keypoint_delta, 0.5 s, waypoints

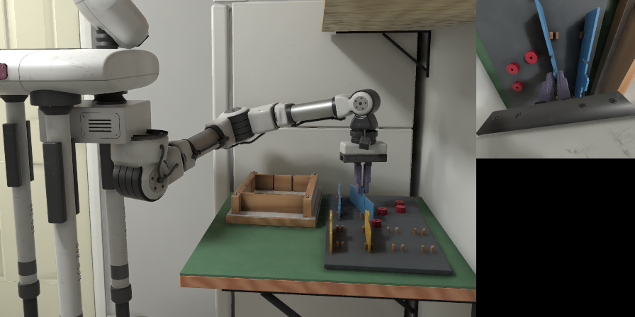R 319 350 1455, 0 100 0, -100 0 -5, 8. Base. Camera 1303, 0 18 98, 100 1 0

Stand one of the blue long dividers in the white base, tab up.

R500488500492499499508499500 B500500500
